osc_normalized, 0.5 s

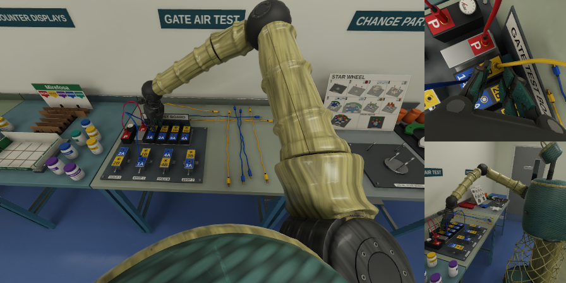R 867 -125 82, 29 10 -95, 30 -96 -1, 28. Base. Head -30 46. Camera 120 -41 670, 60 -35 -72, -50 -87 0

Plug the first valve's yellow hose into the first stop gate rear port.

[0.027, -0.131, 0.440, -0.115, 0.293, 0.161, 0.50, 0.000, 0.000, 0.000, 0.000, 0.000]
